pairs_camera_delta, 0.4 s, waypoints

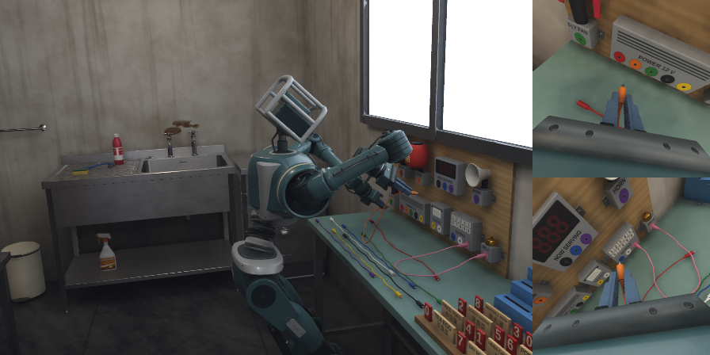R 519 49 1791, 82 58 5, -30 50 -81, 11. L 516 126 2166, 71 53 47, 44 18 -88, 11. Base. Camera 717, -4 -98 -22

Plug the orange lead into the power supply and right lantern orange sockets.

R: position x=+25 y=-28 z=+154 rotation rx=+10.3 ry=-18.5 rz=-6.4 grip=-11 | L: position x=+20 y=+8 z=+11 rotation rx=+0.3 ry=+7.8 rz=+1.7 grip=-11 | base forward=+0 left=+0 turn_left=+0.0
